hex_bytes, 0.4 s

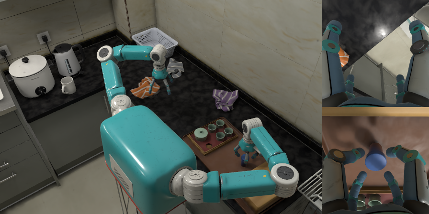R 333 1182 867, 0 100 0, -97 0 25, 51, tips 0 -32 123, 33 0 124, 0 32 123, -32 0 123. L -69 1017 1233, 0 100 1, 59 1 -81, 126, tips 0 73 123, 73 0 123, 0 -73 123, -73 0 123. Base. Camera 1259, -5 69 72, 100 7 0

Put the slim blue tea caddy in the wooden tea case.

8027FE87D8008008009B2800800800800800800800800800800800800800800800800800800000800800800800800800800800800800800800800800800
